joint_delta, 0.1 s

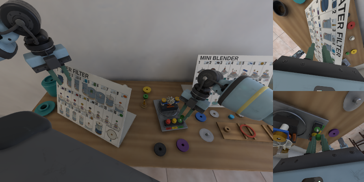R joints 105 20 -88 71 -77 90 75, 517 -84 86, -37 17 -91, -42 -91 0, 17. L joints 123 84 -77 121 -80 105 -77, 381 418 269, 0 0 -100, 90 -43 0, 25. Torso joints 393. Base. Head 22 48. Camera 193 29 554, 62 25 -74, 37 -93 0

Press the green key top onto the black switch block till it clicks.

R500502501502499498500483 L500501500500500500499500 B500500500
